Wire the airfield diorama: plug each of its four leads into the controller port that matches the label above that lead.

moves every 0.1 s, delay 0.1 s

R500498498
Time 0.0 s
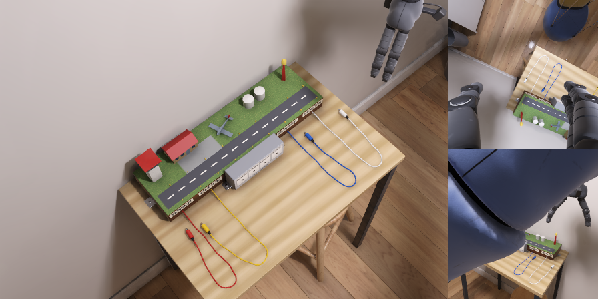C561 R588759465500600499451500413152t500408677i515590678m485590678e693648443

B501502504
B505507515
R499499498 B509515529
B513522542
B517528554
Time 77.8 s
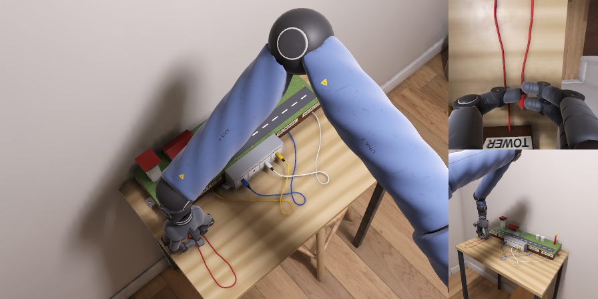C561 R450844374500600500415500447003t500484659i515506660m485513660e523681407

Rt500504498
Rt500505498i500497498m500496498
hold
Rt500506497i500496498m500495498
hold
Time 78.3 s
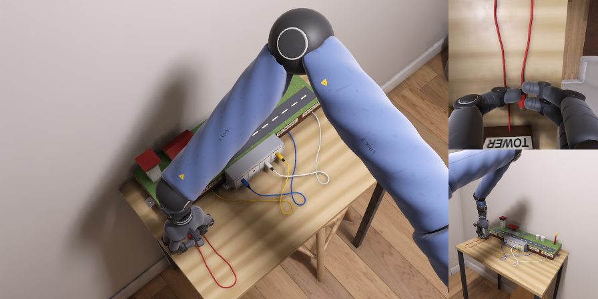C561 R450844374500600500415500447002t500485659i515507660m485513660e523681407

Rt500507496i500495497m500494497
hold
hold
hold
Rt500505498i500498498m500496498
Rt500500499i500505499m500500499
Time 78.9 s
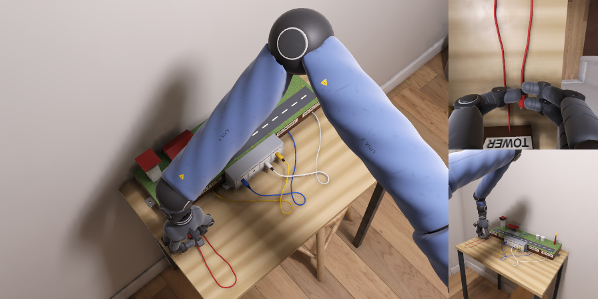C561 R450844374500600500415500447002t500485659i515507660m485513660e523681407

Rt500497500i500510500m500504500
Rt500496500i500510500m500505500
Rt500496500m500505500
Rt500498500
Ri500501500m500501500
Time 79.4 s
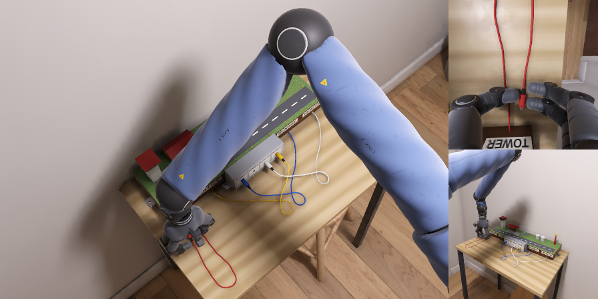C561 R450844374500600500415500447014t500481658i515518660m485518660e522681407

hold
hold
R501497499
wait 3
Rt500505500i500495500m500495500
R501498500
Rt500505500i500495500m500495500
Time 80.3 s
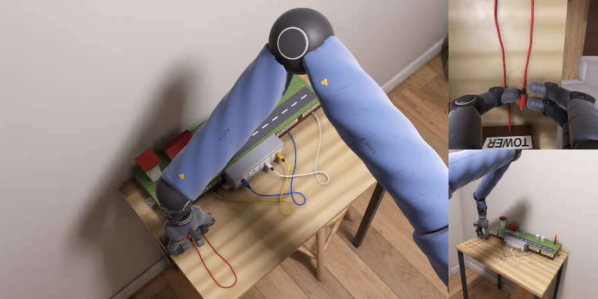C561 R450843374500600500415500447010t500483658i515516660m485516660e523681407

Rt500504500i500495500m500495500
Rt500498500i500495500m500499500
Rt500498500i500495500
Rt500503498i500498499m500496498
Rt500509495i500495496m500492496
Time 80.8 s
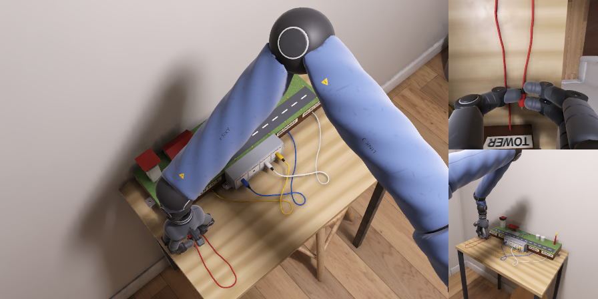C561 R450843374500600500415500447004t500484659i515509660m485513660e523681407

Rt500514492i500492494m500489494
Rt500514492m500488494
Ri500492495
hold
Rt500514491i500492495m500487493
